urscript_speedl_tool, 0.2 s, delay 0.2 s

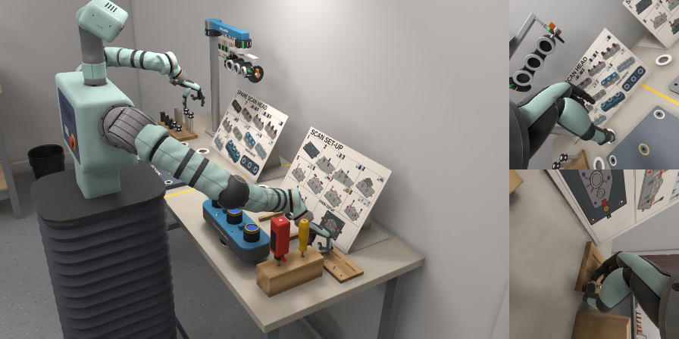R 217 933 1226, 0 87 -49, 100 0 -1, 1, tips 14 29 90, 16 47 91, 6 37 57. L -235 655 1843, 0 100 0, -90 0 -43, 40, tips 13 -3 105, 13 -75 105, 6 -37 62. Base. Camera 1746, 1 46 89, 100 -1 0

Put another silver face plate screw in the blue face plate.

speedl(in_tool([-0.019, -0.002, -0.032, -0.03, 0.00, -0.06]), a=5) # right
rq_move(255) # right
set_thumb([0.000, 0.000, 0.000]) # right
set_index([0.000, 0.000, 0.000]) # right
set_middle([0.000, 0.000, 0.000]) # right
speedl(in_tool([0.000, 0.000, 0.000, 0.00, 0.00, 0.00]), a=5) # left
rq_move(129) # left
set_thumb([0.000, 0.000, 0.000]) # left
set_index([0.000, 0.000, 0.000]) # left
set_middle([0.000, 0.000, 0.000]) # left
set_base([0.000, 0.000, 0.00])
